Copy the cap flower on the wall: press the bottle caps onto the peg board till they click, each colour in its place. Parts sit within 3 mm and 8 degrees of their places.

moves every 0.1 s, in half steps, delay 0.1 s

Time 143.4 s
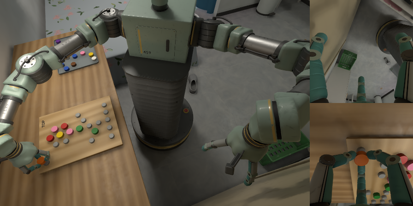C558 R370682296500600500518499598025t500479646i518511646m482510647e384613365 L555631288500600500403500523142t500582647i571459647m429459647e606583335

R503528503
R501524504
R501518504
R501512504
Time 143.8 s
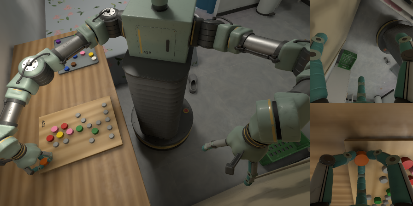C558 R371687296500600501518499598025t500479646i518511646m482510647e384615365 L555632288500600500403500523142t500582647i571459647m429459647e606583335

hold
hold
hold
R500504503t500519490i476487485m525487484
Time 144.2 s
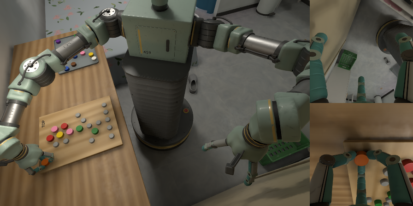C558 R371688296500600500518500598025t500479646i518510646m482510647e384616365 L555631288500600500403500523142t500582647i571459647m429459647e606583335

R500510503t500531481i463479469m538479468
R501516504t500536474i458476459m543476457
R501522504t500535475
R501528504i459475461
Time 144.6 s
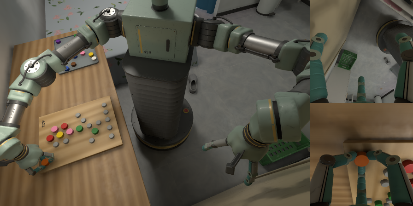C558 R371689296500600500518500598023t500481644i517511645m483510645e385617364 L555631288500600500403500523142t500582647i571459647m429459647e606583335

R500534506t500534476m542476460
R500536506i459475460m541475459
hold
hold
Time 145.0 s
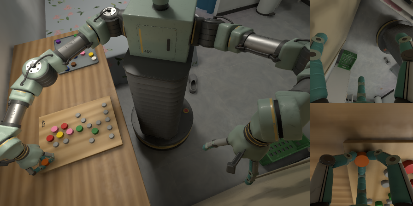C558 R371689296500600499518501598023t500481644i517510644m484510644e386618364 L555631288500600500403500523142t500582647i571459647m429459647e606584335

hold
R500540506
R500546506
R500548506
Ri459476462m541475461
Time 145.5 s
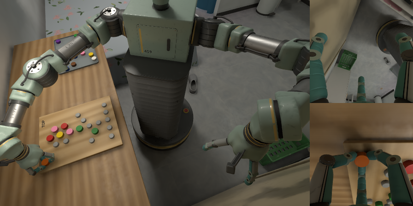C558 R371689296500600499518501598023t500481644i517511644m484511644e386618363 L555631288500600500403500523142t500582647i571459647m429459647e605584335

hold
hold
R500526506t500518490i475485485m524485485
R498506507t500499500i499499500m501499500
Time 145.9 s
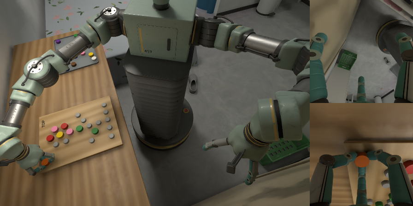C558 R371689296500600499518501598023t500481644i517511644m484511644e386618363 L555631288500600500403500523142t500582647i571459647m429459647e605584335

R500500506t500499500i500500501m499500500
R500498506t500498500i501501500m498501500
Rt500497500i502501500m498501500
R501498507t500491501i507504501m493504501
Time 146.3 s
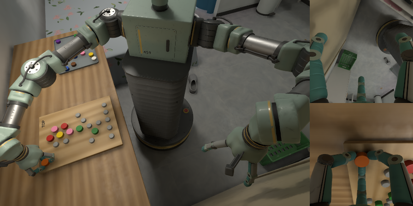C558 R371689296500600501518499598029t500478644i519512644m481512644e385617364 L555632288500600500403500523142t500582647i571459647m429459647e606584335

Rt500488502i510505502m491505502
Rt500487502i511506502m489506502
Rt500489502i510505502m490505502
Rt500492502i508504502m491504502
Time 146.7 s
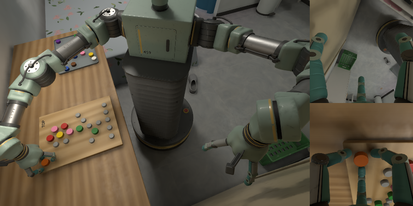C558 R371689296500600500518500598048t500467646i527516646m473516646e385617364 L555631288500600500403500523142t500582647i571459647m429459647e606583335

R501490504t500505499i493496498m507495498
R500474506t500526491i469482485m531482485
R500462506t500542478i453473465m547473464
R500458506t500540475i456475460m544475460
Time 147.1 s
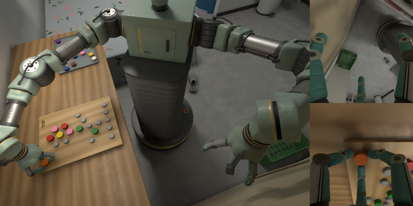C558 R371686296500600500518499598019t500480642i515507640m485508641e384615365 L555632288500600500403500523142t500582647i571459647m429459647e606583335

R500468506t500531479i464481467m537480466
R501478504
R500484503
R503492503i465481466
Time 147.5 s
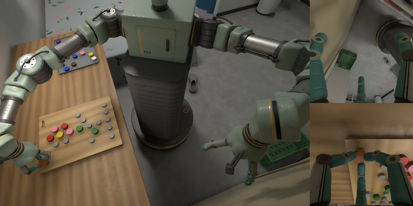C558 R370682297500600500518500598018t500479642i514507641m487508641e383612366 L555631288500600500403500523142t500582647i571459647m429459647e606583335

hold
R503496503
hold
R500498503
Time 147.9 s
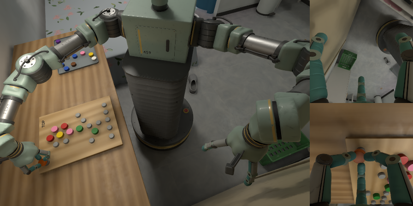C558 R370682297500600500518500598018t500479642i514506641m487508641e383612366 L555631288500600500403500523142t500582647i571459647m429459647e606583335

R501502504
R501504504
R501506504
R501506504
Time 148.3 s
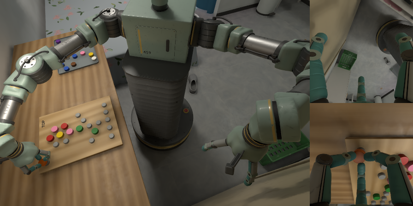C558 R370683297500600500518499598018t500479642i514506641m487508641e383613366 L555631288500600500403500523142t500582647i571459647m429459647e606583335

hold
R503502503
hold
hold
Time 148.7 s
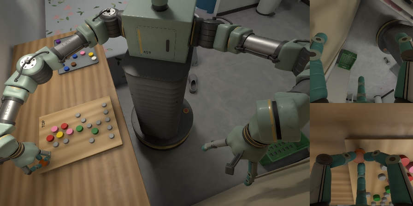C558 R371684297500600501518499598018t500479642i514506641m487508641e383613366 L555631288500600500403500523142t500582647i571459647m429459647e606583335

hold
R500492503
R500488503
hold
R501492504
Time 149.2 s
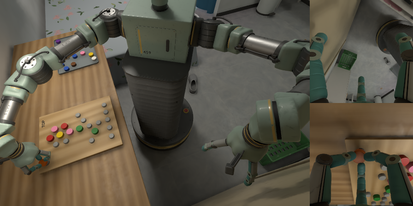C558 R370683296500600500518500598018t500479642i514506641m487508641e383613365 L555631288500600500403500523142t500582647i571459647m429459647e606583335

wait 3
R501498504
R501500504
hold
hold
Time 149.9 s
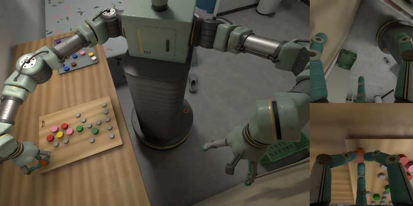C558 R370683297500600500518500598018t500479642i514506641m487508641e383613366 L555631288500600500403500523142t500582647i571459647m429459647e606583335

hold
hold
R503498503
R503500503
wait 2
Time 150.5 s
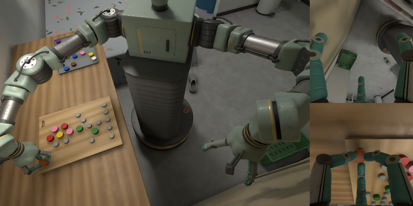C558 R371683297500600501518499598018t500479642i514506641m487508641e383613366 L555631288500600500403500523142t500582647i571459647m429459647e606583335

hold
R501498507490500504500
R502498511481500509500
R502498514473500512500
R505498514470500512500
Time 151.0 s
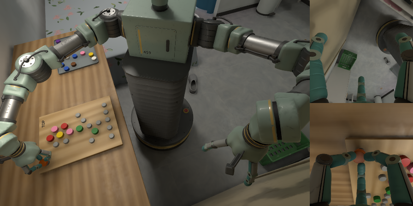C558 R371683297497600495518505598018t500479642i514506641m487508641e378613372 L555632288500600500403500523142t500582647i571459647m429459647e606583335

R507500513471500510500
R507500510476500509500
R504502507483500505500
R503504506
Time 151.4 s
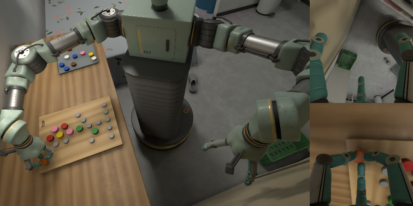C558 R371684298491597480517522596018t500479642i514506641m487508641e371614381 L555631288500600500403500523142t500582647i571459647m429459647e606583335

R501508504
R503512503
R501512501
R501512501
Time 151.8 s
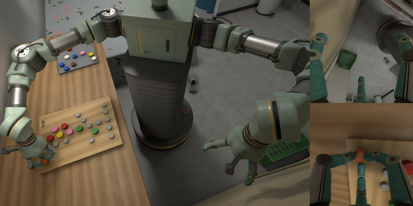C558 R371686299491597477517524596018t500479642i514506641m487508641e371615382 L555632288500600500403500523142t500582647i571459647m429459647e606583335

R501510501
R501508501
hold
hold
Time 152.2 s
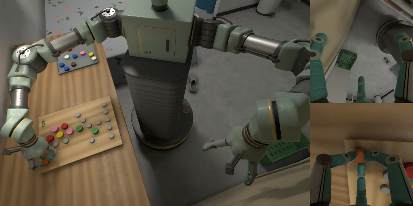C558 R371687298491597477517524596018t500479643i514506641m487507641e371616381 L555631288500600500403500523142t500582647i571459647m429459647e606583335

R500506503
R500512503
R500518500
R500524500
R500530500
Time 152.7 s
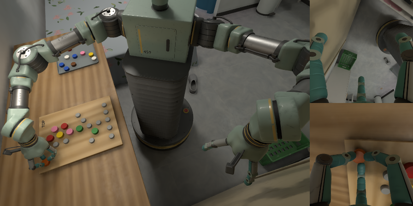C558 R371687298491597476517525595018t500479643i514506641m487507641e371616381 L555631288500600500403500523142t500582647i571459647m429459647e606583335

R499534499
R499534499
hold
hold
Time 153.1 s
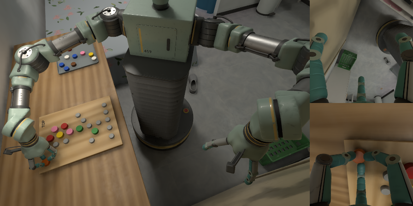C558 R371688299490597476517525595019t500478643i514506640m487507641e371617381 L555631289500600500403500523142t500582647i571459647m429459647e606584335

R499520501i465482468m535481467
R500508503t500524486i473487480m526486480
R500502503t500505499i495500499m504498499
R501498501t500490503i513510505m486509505
R501496501t500487504i517512506m482511506
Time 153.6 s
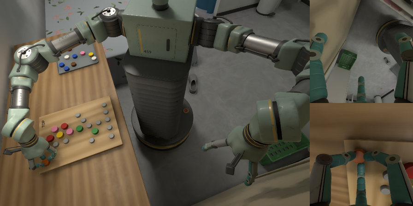C558 R371688298491597477517524596019t500479643i514506641m487507641e371616381 L555632288500600500403500523142t500582647i571459647m429459647e606584335

Rt500484504i520513506m480512506
R501492504t500486503i510506503m490506503
Rt500497501i502502501
R501494504t500502500i498499500
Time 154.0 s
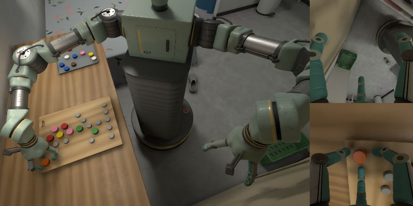C558 R371687298491597477517524596056t500462647i531518647m471517647e371616381 L555631288500600500403500523142t500582647i571459647m429459647e606583335

hold
hold
Rm499501500
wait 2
R500488500511500498500t500504499i496497499m505497499
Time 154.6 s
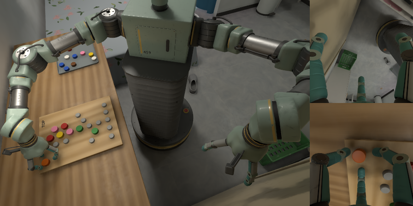C558 R371687298491597477517524596054t500466647i529517647m469518647e371616381 L555631288500600500403500523142t500582647i571459647m429459647e606583335

R499476499524500491500t500512496i486491495m515491495
R499464496536500486500t500521492i475485488m526485488
R500458500539500483500t500526489i469482482m531482482
R501456513529500487500t500499502i501501502m500500502
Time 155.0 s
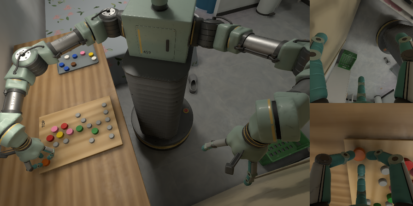C558 R371683298497600493518507598007t500485640i508504637m491505638e377612372 L555631288500600500403500523142t500582647i571459647m429459647e606583335

R499456534516496493500t500486507i517510509m484509509
R492464570506494497500
R485474604500490500500
R479486630500490500500t500498499
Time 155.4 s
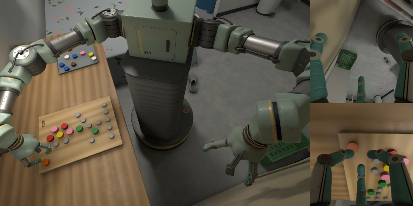C558 R370678305500600500516500599036t500473647i522512646m478512646e377609373 L555632288500600500403500523142t500582647i571459647m429459647e606583335

R479492641500488500500t500500499
R478496644501488499500
R481496644501488499500
R481498644501490499500
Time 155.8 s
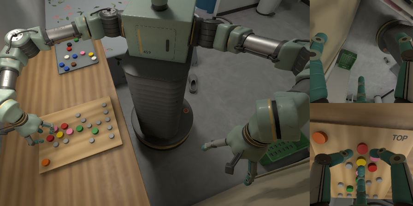C558 R367677327500600500509500600040t500472646i525514646m476514647e364607394 L555631288500600500403500523142t500582647i571459647m429459647e606583335

R481498644500490500500
R480498645500488500500
R480498645500488500500
R480498645501488499500
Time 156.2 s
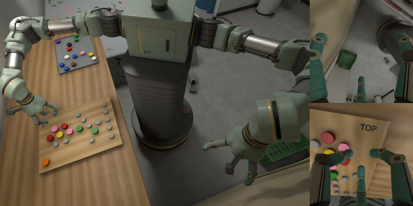C558 R363677350500600500503500600040t500472646i525514646m475514647e357608417 L555631288500600500403500523142t500582647i571459647m429459647e606583335

R481498644501488499500
R480498642501488499500
R480496642500488500500
R480496642500488500500
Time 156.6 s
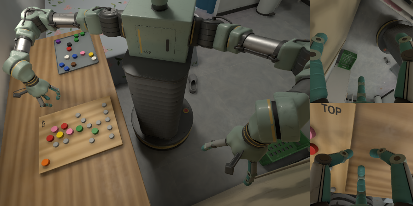C558 R359677376500600500495500600041t500472646i525514646m475514647e358612447 L555631288500600500403500523142t500582647i571459647m429459647e606584335

R481498644500488500500e541530637
R481498644501490501500
R481498644503490500500
R481498644503488500500
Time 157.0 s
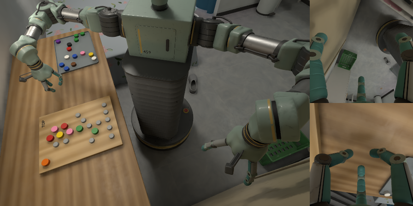C558 R356677400500600499489501599041t500472646i525514646m475514647e366616470 L555631288500600500403500523142t500582647i571459647m429459647e606583335

R480496645501488499500e569502614
R480496642500488500500e574502608
R480496642500488500500e579498602
R481498644500488500500e582486596
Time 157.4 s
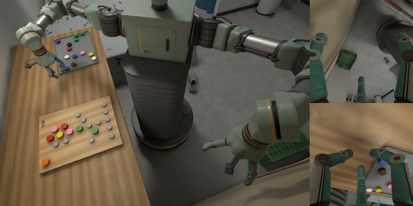C558 R353677423501600500482500598041t500472646i525514646m475514647e378616489 L555631288500600500403500523142t500582647i571459647m429459647e606583335

R480498645500488500500e581482583
R480498645501488501500e580478576
R480496642501490501500e580478565
R480502639501488501500e570478555
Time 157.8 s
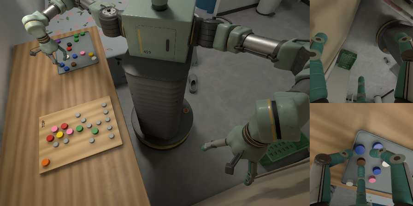C558 R349677447500600500476500597041t500472646i525514646m475514647e392613503 L555632288500600500403500523142t500582647i571459647m429459647e605584335

R482506632500490500500e565484546
R485520610500490500500e550498533
R490524580500492500500
R496518545
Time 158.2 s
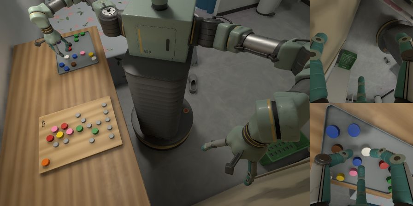C558 R347679466501600500470501595041t500472646i525514646m475514647e401612509 L555631288500600500403500523142t500582647i571459647m429459647e606584335

R498510521
hold
hold
hold
hold
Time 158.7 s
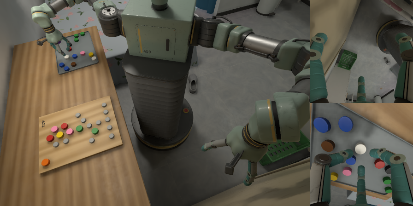C558 R346681468500600500469500595041t500472646i525514646m475514647e402612509 L555631288500600500403500523142t500582647i571459647m429459647e606584335

hold
R501498499
hold
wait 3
R500516497
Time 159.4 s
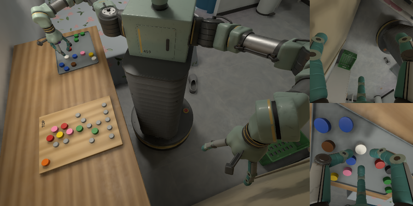C558 R346681468500600500469500595041t500472646i525514646m475514647e402613509 L555631288500600500403500523142t500582647i571459647m429459647e606583335

R499534496
R499548496
R501550499t500503500i497498500m504498500
R501542501t500504500i496498500
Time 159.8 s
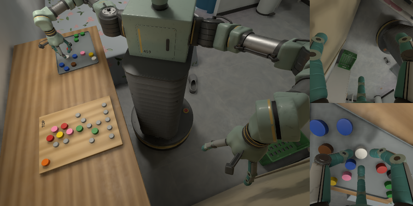C558 R346686467500600500469500595040t500472646i525514646m475514647e401615509 L555631288500600500403500523142t500582647i571459647m429459647e606583335

R501530501m504498500
R501516501t500504500i496498500m504498500
Rt500504500i496498500m504498500e499510499
Ri496498500
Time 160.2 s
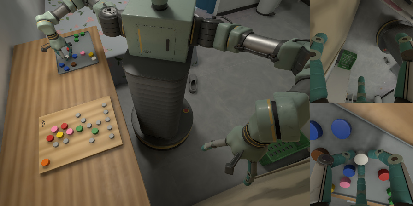C558 R346692467500600500469500595030t500477646i520512646m481511647e401618508 L555631288500600500403500523142t500582647i571459647m429459647e606584335

Rt500501500i498499499m502499499
R501496501t500504498i493496496m507496496
R501492501t500508496i488493494m512493494
R501474501t500510496i487493494m513492494
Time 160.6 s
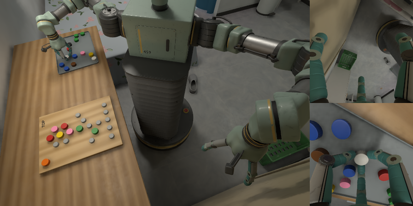C558 R346692467500600500469500595026t500478646i518511646m482510646e401619508 L555631288500600500403500523142t500582647i571459647m429459647e605584335

R504452496i488493495m512493494
R514430474500502500500e497468500
R524420444500506500500
R540430411500510500500
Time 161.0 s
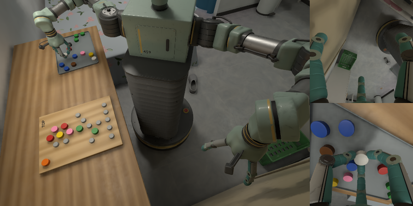C558 R347682464500600500470500595026t500479646i518510646m482510646e400614508 L555631288500600500403500523142t500582647i571459647m429459647e606583335

R549454388500514500500e460494475
R556476373500516500500e447512464
R557490367500516500500e435526451
R558494366500518500500e426528438
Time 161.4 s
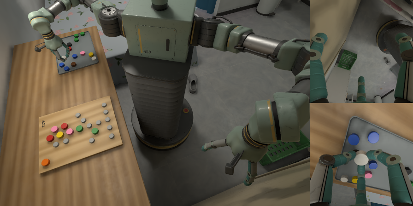C558 R354677447500600500477500597026t500479646i518510646m482510646e395613505 L555632288500600500403500523142t500582647i571459647m429459647e606584335

R558496366500518500500e418524424
R559498367499518499500e415524412
R558498366499518499500e413522401
R558496366499518499500e413518390
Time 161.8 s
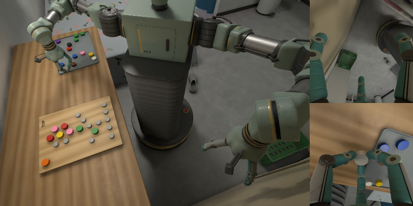C558 R365677422500600500488500599026t500479646i518510646m482510646e379618490 L555631288500600500403500523142t500582647i571459647m429459647e606584335

R558496366500518500500e413508378
R559496367499516501500e419498364
R559496367499516501500
R559496367499518501500
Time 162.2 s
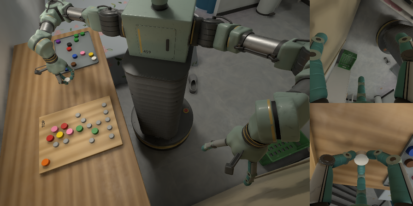C558 R374677399500600500497500600026t500479646i518510646m482510646e366619469 L554631288500600500403500523142t500582647i571459647m429459647e606583335

R558496366500518500500
R559498367499518499500
R558498366499518499500
R559500370499518499500
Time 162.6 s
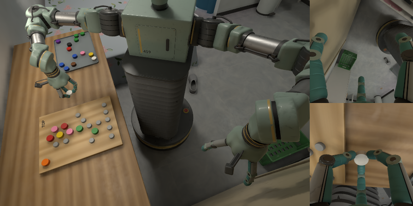C558 R383677377500600501507499600026t500479646i518510646m482510646e357610442 L555632288500600500403500523142t500582647i571459647m429459647e606583335

R556500376499518499500
R547506395499516499500
R535508420497512500500
R523506454
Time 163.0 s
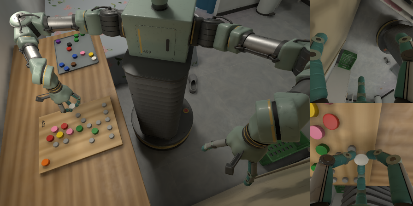C558 R391678358500600501516499599026t500479646i518510646m482510646e357605419 L555632288500600500403500523142t500582647i571459647m429459647e606583335

hold
R504498496
hold
R499498501500500500500
